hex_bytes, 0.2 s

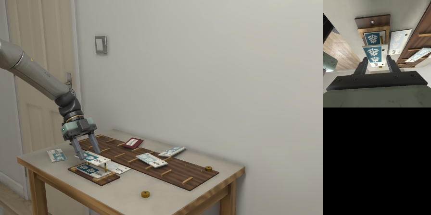R -252 395 1017, 43 82 -38, 67 0 75, 55. Base. Camera 466, 0 22 97, 100 1 0

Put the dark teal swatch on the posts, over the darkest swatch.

81780082180080080097E800800800
